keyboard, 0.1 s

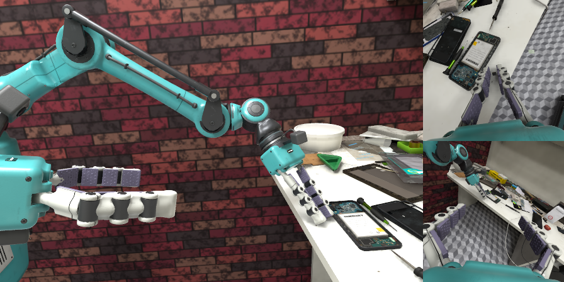R -77 134 278, 84 29 46, 51 -14 -85, 116. L 204 310 484, 43 73 -53, -78 0 -63, 16. Camera 332, -2 28 96, 100 7 0

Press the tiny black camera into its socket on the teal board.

L> x8
